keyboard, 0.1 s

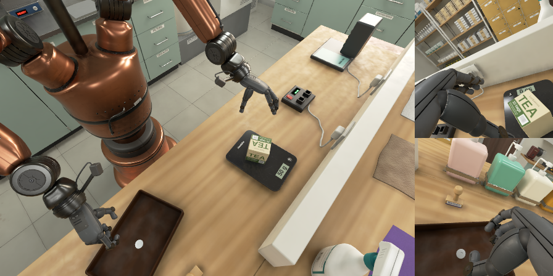R -231 551 97, 36 92 14, 36 0 -93, 23, tips 14 14 91, 14 64 91, 6 37 63, -8 34 55. L 152 492 425, 11 93 -35, -95 20 22, 81, tips 13 11 103, 18 -89 104, 3 -90 105, -11 -90 102. Camera 692, -1 83 55, 100 1 0

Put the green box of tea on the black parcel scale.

esc
